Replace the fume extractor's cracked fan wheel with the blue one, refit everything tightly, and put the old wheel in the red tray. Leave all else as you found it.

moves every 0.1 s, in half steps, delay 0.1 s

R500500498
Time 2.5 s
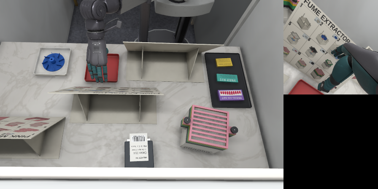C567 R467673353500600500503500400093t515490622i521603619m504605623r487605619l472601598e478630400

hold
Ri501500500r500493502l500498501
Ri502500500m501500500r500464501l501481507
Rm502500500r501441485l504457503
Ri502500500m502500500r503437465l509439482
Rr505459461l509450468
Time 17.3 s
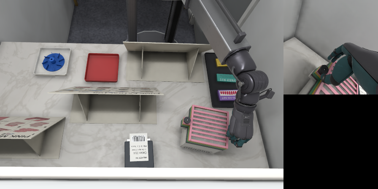C567 R593679286500600496500496400049t517511623i524575623m506575623r491532578l482532570e582630340

R495500476t495507499
R505500476t498509499
R515500480t502510499
R520498489t504508499
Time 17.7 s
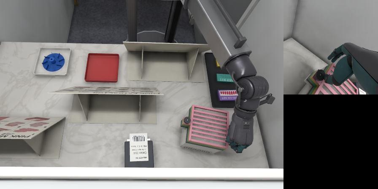C567 R593679281500600496500496400044t508515622i524575623m506575623r491532578l482532570e581630336

R524498499t507507499
R524500507t509504500
R517502517t510498501
R511502522t509494502
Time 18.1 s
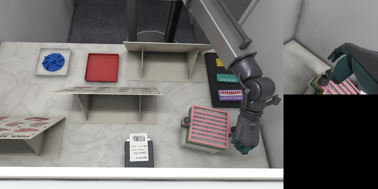C567 R597679281500600496500496400031t512529620i524575623m506575623r491532578l482532570e585630334

R501502526t506490502
R493502526t503488503
R481502521t498486503
R476502515t495487503
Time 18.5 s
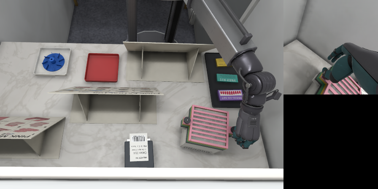C567 R598679286500600496500496400034t523526621i524575623m506575623r491532578l482532570e586630339

R480502509t492490501
Rt490495500
Rt492499500
Rt497504499
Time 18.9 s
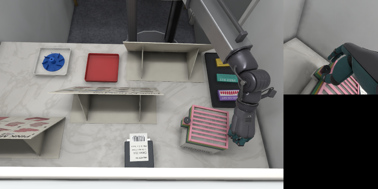C567 R595679287500600496500496400046t516514623i524575623m506575623r491532578l482532570e583630341

Rt500506499
Rt502506499
Rt502506499
R498498498t502507499
Rt502508499
hold
R494498496t502509499
R484498492t502509499
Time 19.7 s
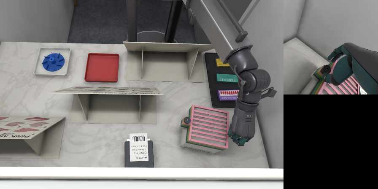C567 R595679288500600496500496400044t514516622i524575623m506575623r491532578l482532570e583630341

R478498487t501510499
R481498479t500512499
R487498474t500513498
R497500472t501514498
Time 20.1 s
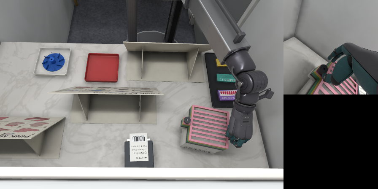C567 R592679286500600496500496400044t514515623i524575623m506575623r491532578l482532570e581630339

R509500474t504512498
R519500481t504507499
R522500491t503500500
R522498501t500494501
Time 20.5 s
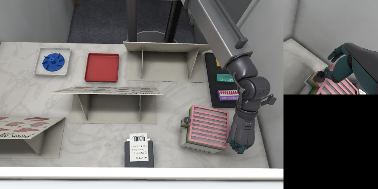C567 R594679281500600496500496400031t516529621i524575623m506575623r491532578l482532570e582630334

R518498509t499492501
R511500516t498491501
R507502524t499489502
R497500526t498486502
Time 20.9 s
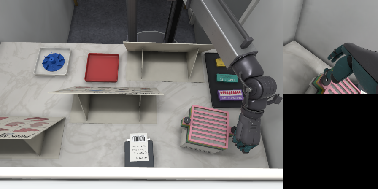C567 R598679282500600496500496400030t517529620i524575623m506575623r491532578l482532570e586630336

R487500526t497482503
R477500519t493481503
R470502511t491484502
R468502499t490491500
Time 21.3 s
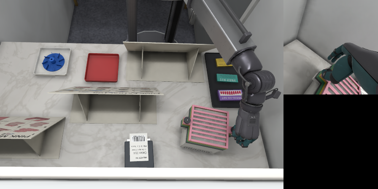C567 R598678287500600496499496400042t521518622i524575623m506575623r491532578l482532570e585630340

R476500489t496501500
R483500481t501507499
R489500478t503509499
R499500478t503508499
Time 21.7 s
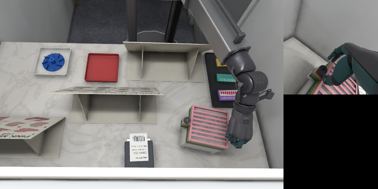C567 R592679285500600496500496400047t512513623i524575623m506575623r491532578l482532570e581630339

R509498478t504507500
R517498483t505507500
R524500491t506507500
R528500501t508505500
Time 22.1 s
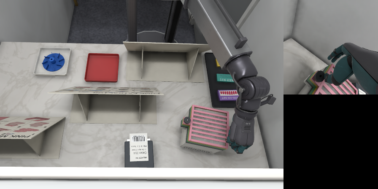C567 R593678281500600496500496400041t510519622i524575623m506575623r491532578l482532570e582630334

R524500511t508500500
R517502519t507495501
R507502524t504492501
R497500526t500491502
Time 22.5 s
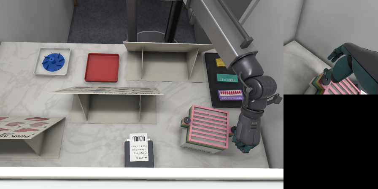C567 R598678282500600496500496400032t519528621i524575623m506575623r491532578l482532570e586630336

R487500522t497490502
R480500515t495492501
R474500509t493493501
R470500499t491495500
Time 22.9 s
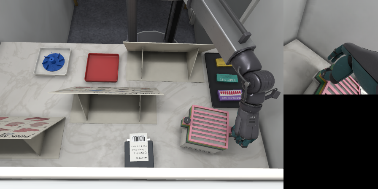C567 R597678287500600496500496400040t523520622i524575623m506575623r491532578l482532570e585630340

R472500489t490500500
R479500479t492504499
R489498476t496505500
R501498476t499506500
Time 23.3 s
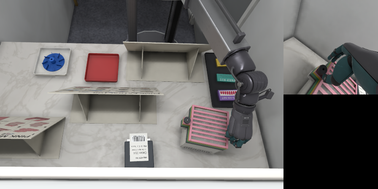C567 R592679285500600496500496400046t512514622i524575623m506575623r491532578l482532570e581630339

R509500478t501505500
R516500485t504505500
R520500493
R524498501t507502500
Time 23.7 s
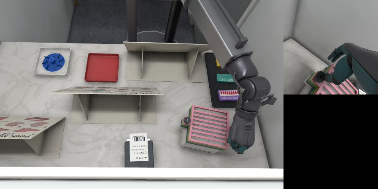C567 R594678281500600496500496400040t508520622i524575623m506575623r491532578l482532570e582630334

R524500509t509499500
R517500519t509495501
R509502526t508492501
R497502528t505489502
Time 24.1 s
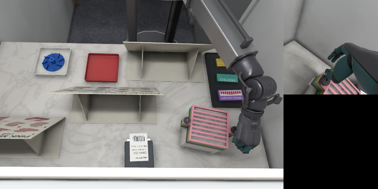C567 R598678282500600496500496400031t515529620i524575623m506575623r491532578l482532570e586629336

R487500524t500487502
R477500517t497488502
R474500509t495493501
R474500499t494498500
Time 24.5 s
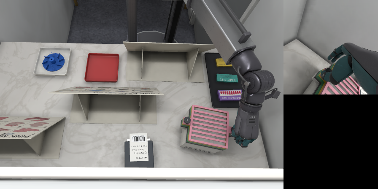C567 R597678287500600496500496400043t521516622i524575623m506575623r491532578l482532570e585630340

R476500489t495501500
R483500481t496503500
R489500478t497505500
R499500476t500506500
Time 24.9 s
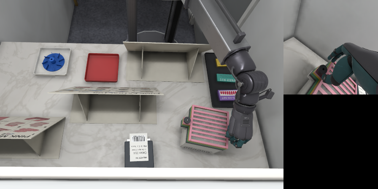C567 R592678285500600496500496400047t514513623i524575623m506575623r491532578l482532570e581630339

R509500478t501506499
R516500485t503505499
R522500491t505504499
R526500501
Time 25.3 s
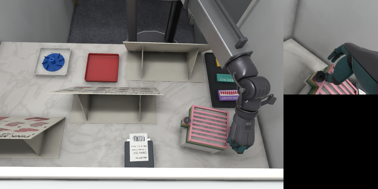C567 R593678281500600496500496400039t510521621i524575623m506575623r491532578l482532570e582630334

R522500511t505498501
R513500520t504495502
R505500524t503493502
R497500526t500489502
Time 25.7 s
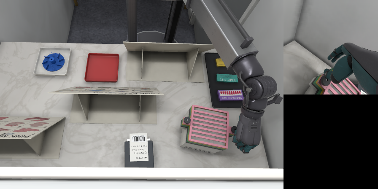C567 R598678282500600496500496400031t517528620i524575623m506575623r491532578l482532570e586629336

R487500524t497489502
R479500517t495491501
R476502515502500500500t493495501
R485504522506500500500t494500500
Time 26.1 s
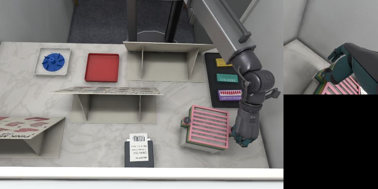C567 R597678287500600496500496400044t520515623i524575623m506575623r491532578l482532570e585630340

R495506522508516500500t496503500
R500504514506558500500t500505499
R498500504502576500500
R498498498498548500500
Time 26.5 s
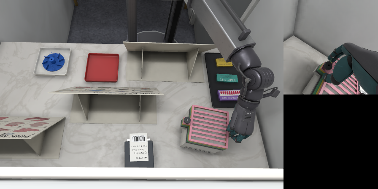C567 R595679291500600500481500402043t514517623i524575623m506575623r491532578l482532570e588629342

R498498498
hold
hold
Rt500502500i500498500m500498500
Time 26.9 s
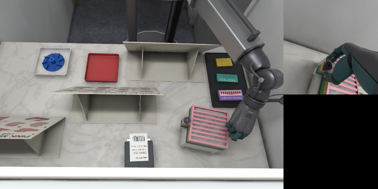C567 R595679291500600499461499408040t515519622i524575623m506575623r491532578l482532570e593629342

Rt500505500i500496500m500496500
Rm500496500
Rt500505500i500496500m500496500
Rt500504500i500496500m500496500
Rt500504500i500496500m500496500
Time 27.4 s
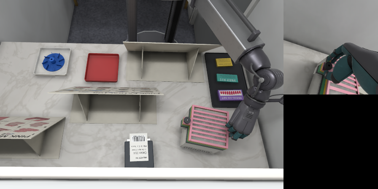C567 R595679291500600499461499408031t515524622i524570623m506570623r491532578l482532570e593629341

Rt500504500i500496500m500496500
Rt500504500i500496500m500496500
Rt500505500i500496500m500496500
Rt501500500i500496500m500496500
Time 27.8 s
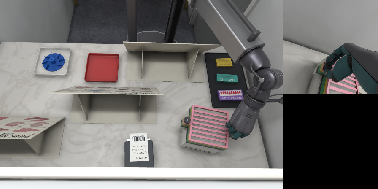C567 R595679291500600499461499408023t515528622i524566623m506566623r491532578l482532570e593629341

Rt500499500i500501500m500498500
Rt501507498i499497499m500498499r500499499l501500500
Rt501514496i499496499m500497498r500499496l501499497
Ri499494499l502499496
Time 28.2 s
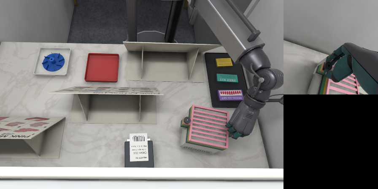C567 R595679291500600499461499408021t515529622i524565623m506564623r491531578l482532570e593629341

R498500500500484500500m500496498r500499496
R498500500502444500500r500499496l502500496
R496500500502410500500i499494498m500495498r500499496l501499496
R496500498500394500500t501513496i499493498m500494498r500499496
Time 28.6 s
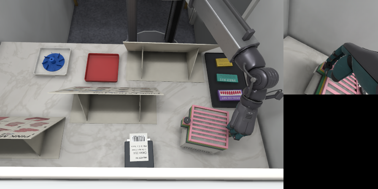C567 R596679291500600500488500401019t515530622i524565623m506564622r492530574l483531565e589629342

R496498498500410498500t501514495i499492498m500493498r500499496l501499496
R496496498500450498500r500499496l501500496
R498494500500484498500r500499496
R498496500r500499496l500500498
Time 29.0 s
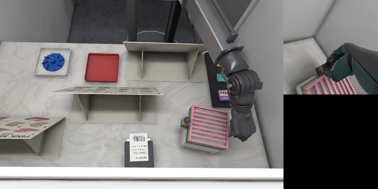C567 R595679291499600500538500408018t515531622i524564623m506564622r492529570l484530560e575629339

R498498500500500498500r500500496l500501498
hold
Rm500493497r500500496
hold
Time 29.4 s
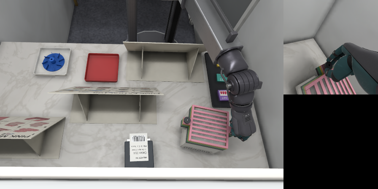C567 R595678291500600500539500408018t515531622i524564623m506564623r492529566l483531557e574629339

R498496498
R498488498
R498482500
R498480500
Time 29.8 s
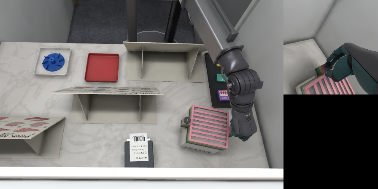C567 R595677291500600500539500408018t515531622i524564623m506564622r492528565l483531557e574628339

R498482500
hold
hold
hold
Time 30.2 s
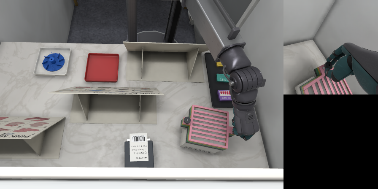C567 R595674291500600500539500408018t515531622i524564623m506564622r492528565l483531557e574625339

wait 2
R471496523500506500500
R443494546500514500500
R426492560500518500500
R418492565500518500500
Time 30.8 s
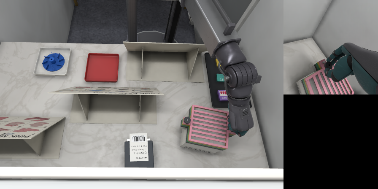C567 R590673296500600500534500406018t515531622i524564623m506564622r492528565l483531557e570625345

R416492567500518500500
R418492567502520500500
R416492567502520500500
R416492567502520500500
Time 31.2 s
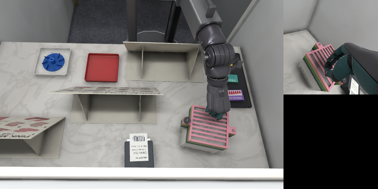C567 R572672310501600499520499402018t515531622i524564623m506564622r492528565l483531557e558624362

R418494565502520502500t503514496i498492498r500501498
R416494565500520502500
R416492567500520500500
R416492565502520500500
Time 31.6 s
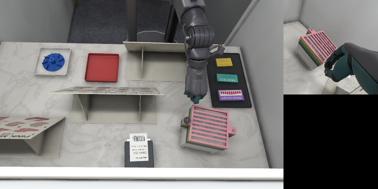C567 R555670325501600499506499400019t515530622i524564623m506564622r492529564l483531557e546623378

R414492561502518502500
R412492557502516502500
R406492551502516500500
R405490545502514500500t500514495
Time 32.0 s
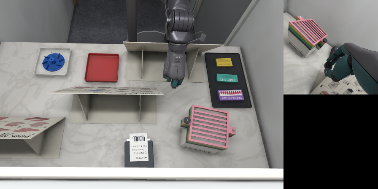C567 R536669339501600499492499400019t516530622i523564623m506564622r492529564l483531557e534622392

R401490537502512502500
R397488529500510502500
R395488521500508500500
R394488513502506500500
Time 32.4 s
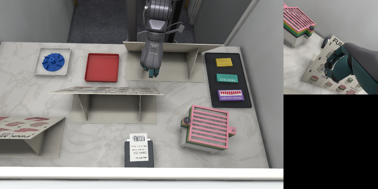C567 R515666348501600499483499401019t515530622i523564623m506564622r492529564l483531557e520620401

R394488505
R394488499
R394488493500500502500
R396486487
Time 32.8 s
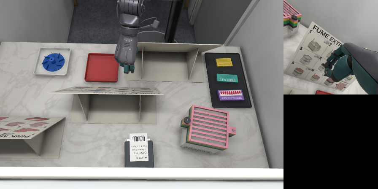C567 R492664350501600500481500402019t515530622i523564623m506564622r492529564l483531557e501617401

R396486485500498502500
R396488485
R396488485500498502500
R396488485
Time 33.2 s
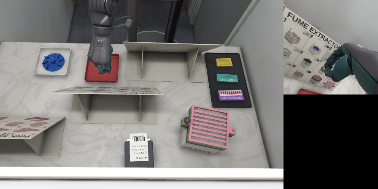C567 R469661347501600500482500402019t515530622i523564623m506564622r492529564l483531557e482615397

R394488485500498500500
R396492487500498500500
R396496487500498502500
R396500485500498502500
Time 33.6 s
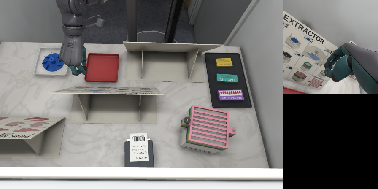C567 R447658344501600500484500401019t515530622i523564623m506564622r492529564l483531557e461612393

R398506485500498500500
R398514485500498500500
R398524487500498502500
R402536487500498502500
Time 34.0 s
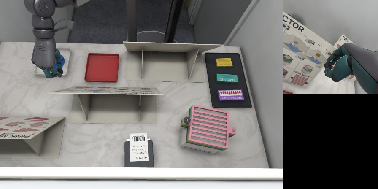C567 R424659341501600500486500401019t515530622i523564623m506564622r492529564l483531557e440613388

R414550487
R424568490500498502500
R444582490
R464594493
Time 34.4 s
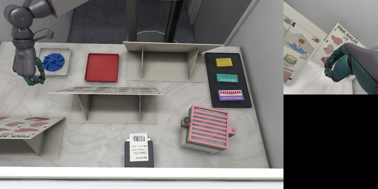C567 R404670339501600500487500401019t515530622i523564623m506564622r492529564l483531557e422622385

R484602495
R496606498
R502604500
R502602500
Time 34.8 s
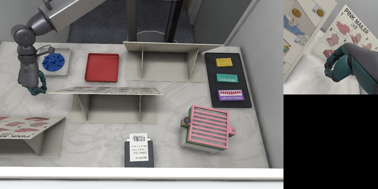C567 R399692338500600500487500401019t514530622i523564623m506564622r492529564l483531557e417641384

R502596500
R502588498
R500570498498500500500
R500548498
